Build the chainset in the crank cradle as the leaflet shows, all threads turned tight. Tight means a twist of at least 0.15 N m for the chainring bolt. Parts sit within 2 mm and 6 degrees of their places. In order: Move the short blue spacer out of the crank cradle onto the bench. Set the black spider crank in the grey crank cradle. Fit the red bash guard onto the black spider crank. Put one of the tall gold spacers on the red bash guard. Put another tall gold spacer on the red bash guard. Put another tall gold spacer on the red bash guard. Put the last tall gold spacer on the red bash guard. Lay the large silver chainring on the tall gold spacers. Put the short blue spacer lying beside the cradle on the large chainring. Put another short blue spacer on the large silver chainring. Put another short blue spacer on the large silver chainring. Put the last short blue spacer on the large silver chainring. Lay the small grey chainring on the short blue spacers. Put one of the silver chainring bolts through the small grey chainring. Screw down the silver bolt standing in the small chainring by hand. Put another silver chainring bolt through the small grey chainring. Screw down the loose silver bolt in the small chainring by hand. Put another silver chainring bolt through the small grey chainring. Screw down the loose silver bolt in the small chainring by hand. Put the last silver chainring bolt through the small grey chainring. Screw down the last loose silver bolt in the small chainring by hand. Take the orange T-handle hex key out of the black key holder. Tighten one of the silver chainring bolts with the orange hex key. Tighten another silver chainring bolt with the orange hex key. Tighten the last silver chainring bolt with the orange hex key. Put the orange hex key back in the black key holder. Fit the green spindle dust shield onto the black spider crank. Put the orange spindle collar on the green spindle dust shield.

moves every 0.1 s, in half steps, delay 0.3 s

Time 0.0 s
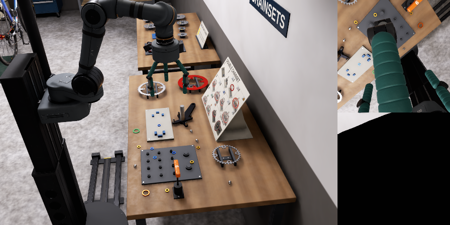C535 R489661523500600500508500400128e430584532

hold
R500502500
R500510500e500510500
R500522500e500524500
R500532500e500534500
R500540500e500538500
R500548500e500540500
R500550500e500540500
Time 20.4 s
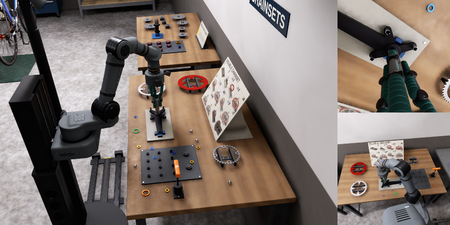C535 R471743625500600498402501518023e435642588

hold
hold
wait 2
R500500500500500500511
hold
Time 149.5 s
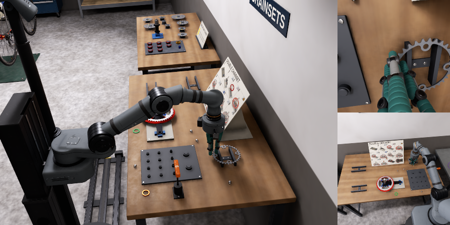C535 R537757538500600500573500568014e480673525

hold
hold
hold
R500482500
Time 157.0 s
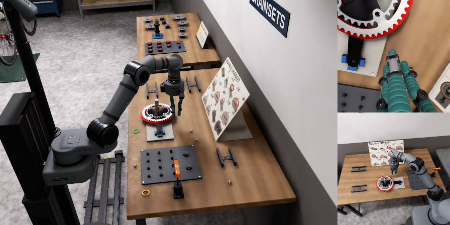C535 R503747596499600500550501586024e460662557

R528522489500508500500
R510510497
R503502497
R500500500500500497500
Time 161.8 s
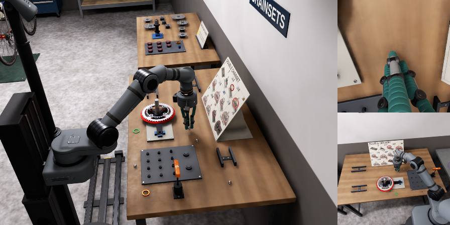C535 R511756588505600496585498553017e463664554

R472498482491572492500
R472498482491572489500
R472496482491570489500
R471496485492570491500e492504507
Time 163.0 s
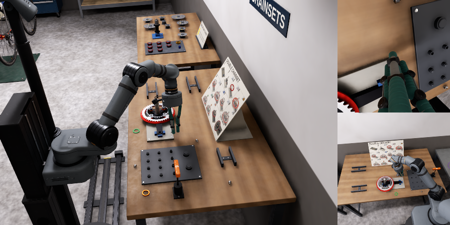C535 R491752575504595468540469414016e453659557

R473500484492566470500
R473500484492566470500
R472502482492566470500
R472502482492566470500e491512505
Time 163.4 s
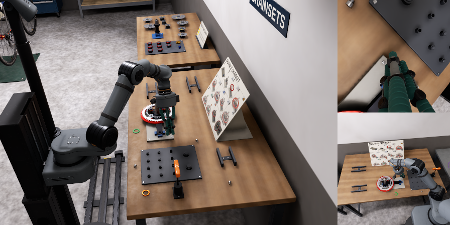C535 R485752571508591460486461409016e448658558

R472502482492564470500
R476502484492558472500
R480506489493550477500
R486516493497532487500
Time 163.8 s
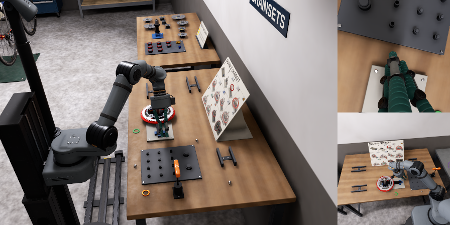C535 R480753568508587452441465427016e446659560

R492524497500512494500
hold
R500504500
hold
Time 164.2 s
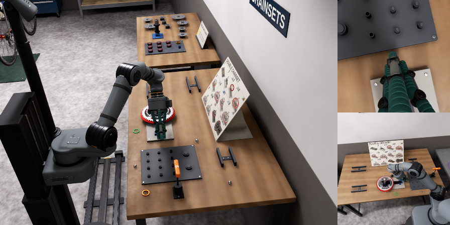C535 R476755566505585447418473450016e446662561

hold
R498512504
R494522508
R495518510
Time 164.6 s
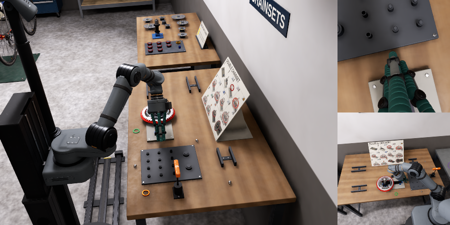C535 R476756566505585447418474450016e446662561

R498510507
R500504506
R500500506
R500496506
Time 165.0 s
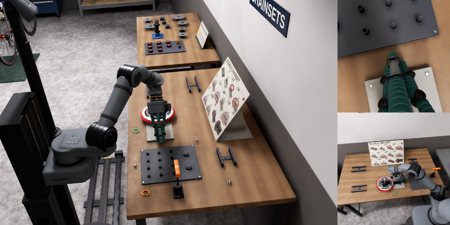C535 R475760567505585447418474450016e447664563

R500494506
R500494506
R499494508
R499492511
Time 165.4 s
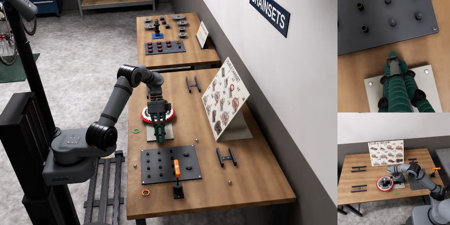C535 R475759568505585447418473450016e447664564

R499492514
R499496514
R499498514
R499496511
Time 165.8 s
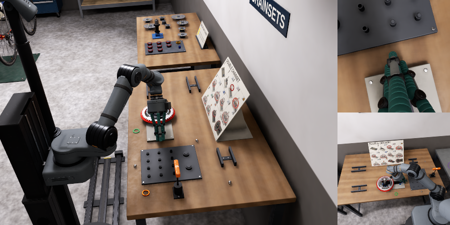C535 R475758569505584447417473450017e446664565

R499494508
R500490506506500500500
R500488500510500499500
R501492492517500501500
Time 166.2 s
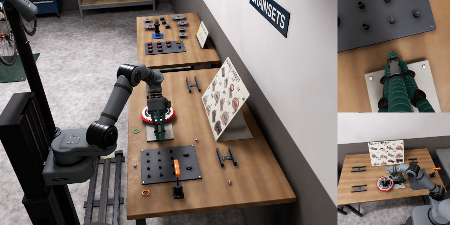C535 R475757571505585447418473450016e446664566

R501498486527500503500
R501500483535502504500
R501498480538502504500
R500498482538500504500
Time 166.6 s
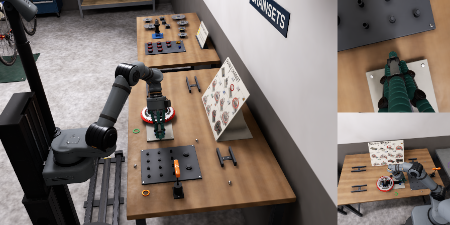C535 R475756570504591458418479447016e445659556

R501500483537500503500
R501502486534500503500
R502502490530500504500
R502510493518500503500
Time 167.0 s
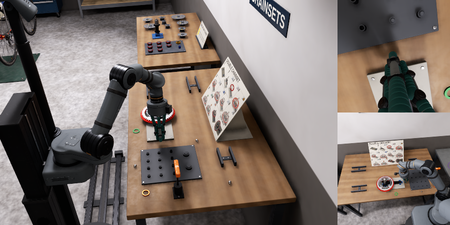C535 R475756565502599488418495443016e443651537

R502518496
R500514497
R500506500500500500500
hold
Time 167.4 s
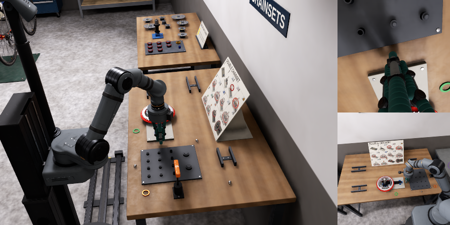C535 R475758564500600500418500443016e442650528

hold
hold
R501500502492500499500
R500502503483500499500
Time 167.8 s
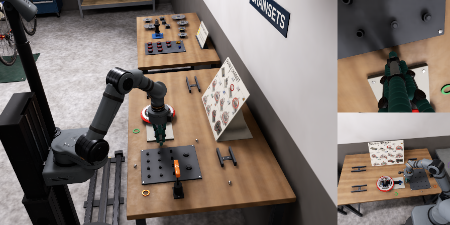C535 R475759564500600500418500443016e442650528

R501504507477500498500
R500504506477500498500
R500502503477500498500
R500502503480500499500
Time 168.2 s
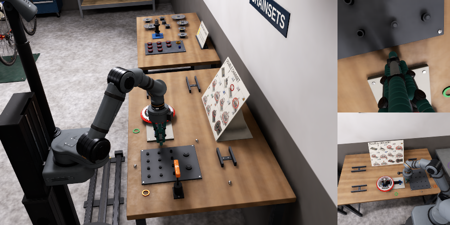C535 R475759564501599487418493443016e444652534

R500504503487500500500
hold
R500504500
R500500500
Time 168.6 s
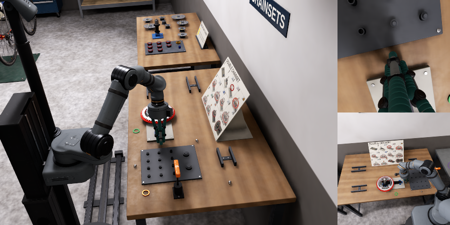C535 R475760565501597476418487444016e445655543

hold
R500500500
hold
hold
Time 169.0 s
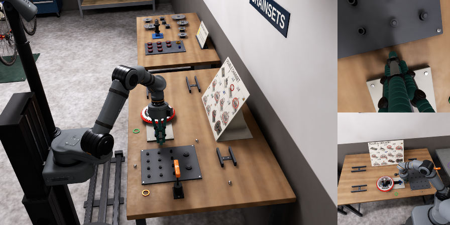C535 R475760565501597476418487444016e445655543

hold
R500500500500500500510
R500500500500500500506
hold
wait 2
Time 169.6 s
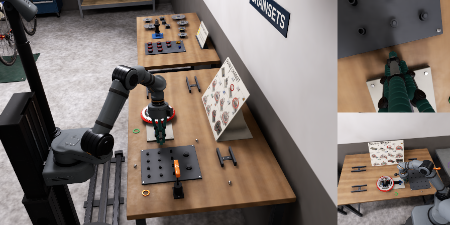C535 R475760565501597476418487444019e445655543

hold
R498500501504500499500
R500500503510500499500
R500500503516500500500
R501502504520500501500
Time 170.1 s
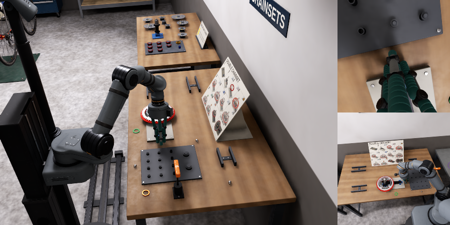C535 R475760565501597477418488444022e445655543

R501502504523500502500
R500502503523500502500
R500502503517500501500
R501500502511500501500
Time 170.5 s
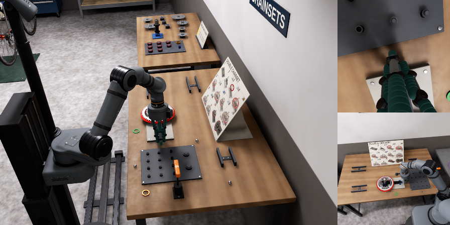C535 R475760566501599488418494443022e444653535

hold
hold
hold
R498500501500500500487
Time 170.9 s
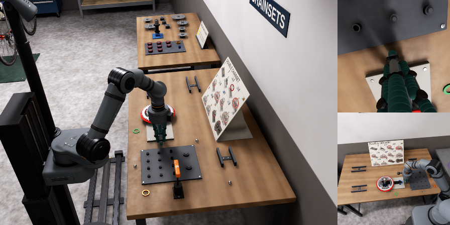C535 R475761566500600500418500442022e443652531

hold
R500500500
hold
hold
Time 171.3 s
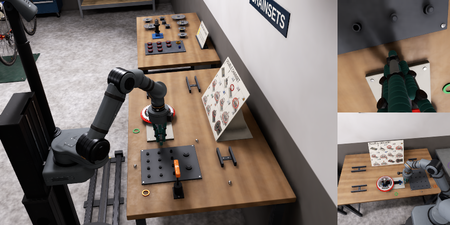C535 R475761567500600500418500442014e443651531

hold
R500500500500500500497
R500500500500500500497
R500500500500500500497
R500500500500500500497
R500500500500500500497
R500500500500500500497
R500500500500500500497
R500500500500500500497
R500500500500500500497
R500500500500500500497
R500492500500500500497
R500474500500500500497
R498462504500494500497
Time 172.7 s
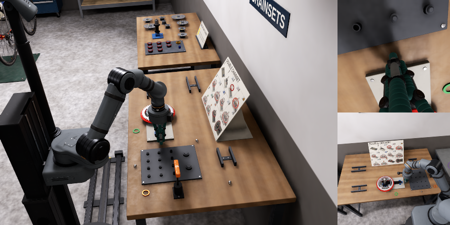C535 R475761567500600500418500442012e443652531

R495462512500480500497
R494470524500458500497
R493480535500432500497
R490490543500414500497
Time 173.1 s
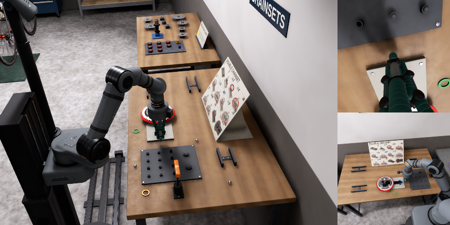C535 R475753568500600500425500434012e441649530

R487492546500408500505
R488492547500406500500
R488492547500406500500
R488492547502406499500
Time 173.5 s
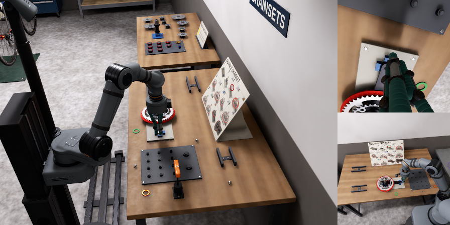C535 R472750578500600500480500402012e441648535

R487492546502406499500
R487492546500406500500
R488490547500406500500
R488488550500406500500
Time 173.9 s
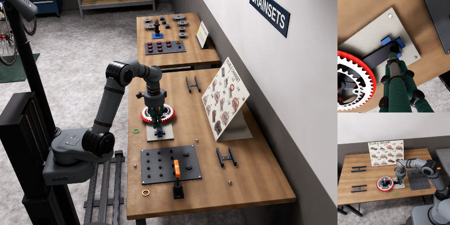C535 R469748588500600500550500413012e440649542

R488488550502406499500
R488492550502406499500
R488494547500406500500
R489496546500406500500
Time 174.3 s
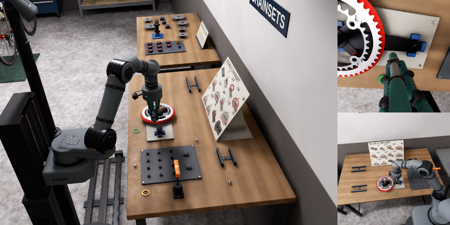C535 R467746598500600500591500459012e440650550

R487496546502406499500
R487498543502410499500
R490498540502420499500e498516528
R493500532500438500500
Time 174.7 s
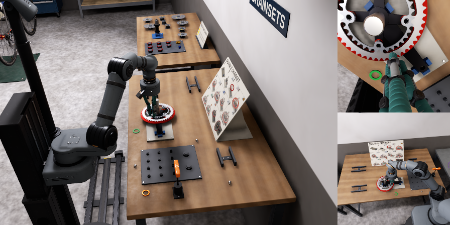C535 R464745609500600500593500538012e439652558

R496504520500458500500
R496504511502478499500
R498502504502492499500
R500500500500498500500
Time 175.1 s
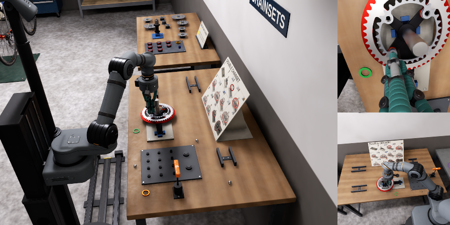C535 R462745615500600500571500570012e439655563

hold
R500500500
R499502498
R499506498
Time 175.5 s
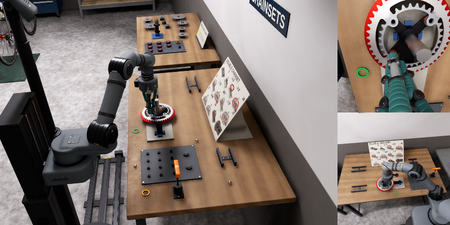C535 R462745615500600500568500573012e439655564

R502510499
R502510499
R500510500
R500510500
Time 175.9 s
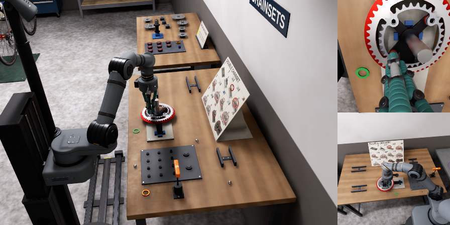C535 R462747615500600500568500573012e439655564

R500508500
R500504500
R500502500
R500502500
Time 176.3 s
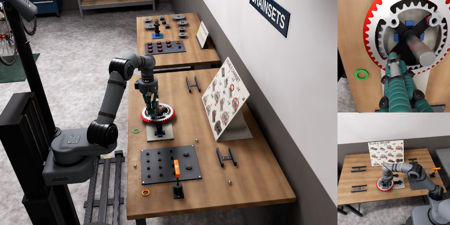C535 R462749615500600500568500573012e439656564

R500502500
R500502500
R500504500
hold
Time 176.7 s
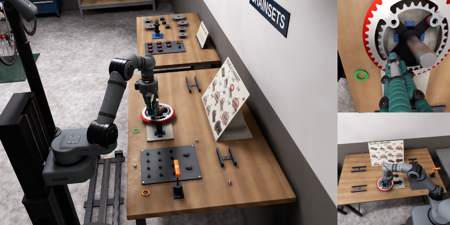C535 R462749615500600500568500573012e439656564

R500502500
R500504500
hold
R500500500
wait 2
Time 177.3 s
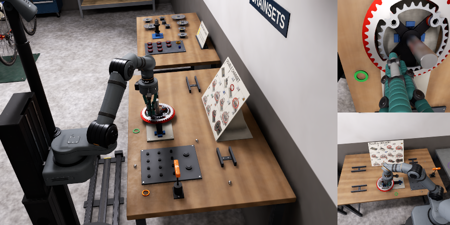C535 R462750615500600500568500573012e439656564

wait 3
R500500500500526500500
R500502500498554501500
R500502500498580501500
R500502500500598500500
R500502500500606500500
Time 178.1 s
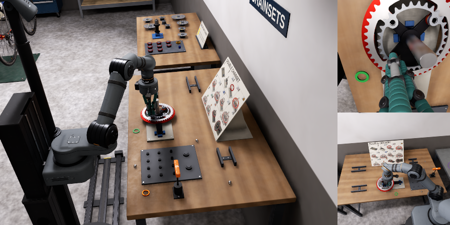C535 R462750615500600500582500558012e439656564

R500502500501610502500
R500502500500610503500
R500502500498610501500
R500502500500610500500e500508497
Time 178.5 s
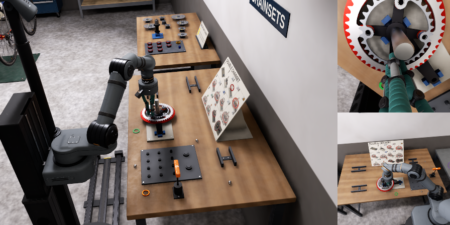C535 R462750615500600500599500483012e439656564

R500502500500608500500
R500502500500608500500
R500502500500610500500
R500502500500610500500
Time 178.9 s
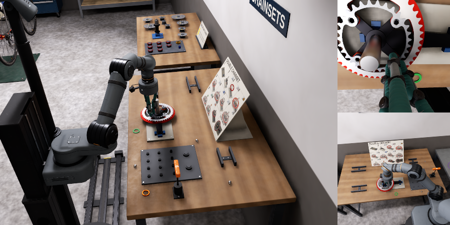C535 R462750615500600500554500416012e439657564

R500502500500610500500
R500502500500608500500
R500502500500608500500
R500502500500610500500e500510497
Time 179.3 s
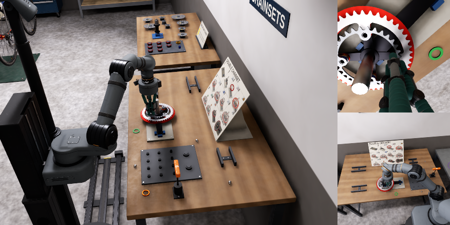C535 R462750615500600500483500401012e439657564

R500502500500610500500
R500502500501608502500
R500502500500608503500
R500502500498610501500
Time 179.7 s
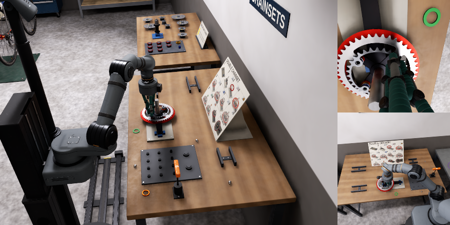C535 R462750615501600500416501446012e439658563

R500502500500602500510
R500502500500564500507
hold
hold
